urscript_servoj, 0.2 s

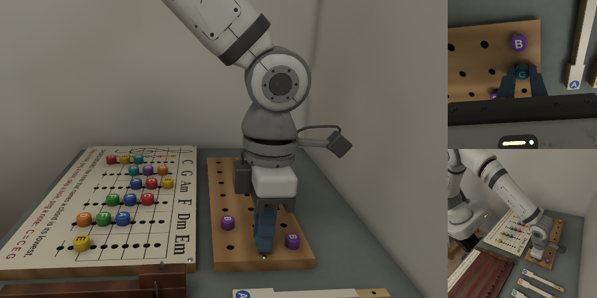R joints 5 46 89 0 46 -5, 661 -51 18, -1 0 -100, 0 -100 0, 21. Torso joints 430. Camera 571 -434 305, 8 93 -37, 100 -7 2
servoj([0.0832, 0.7991, 1.5483, -0.0027, 0.7989, -0.0818])
rq_move(207)
set_torso([0.430])

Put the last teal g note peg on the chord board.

servoj([0.0834, 0.7497, 1.5724, -0.0029, 0.8238, -0.0820])
rq_move(228)
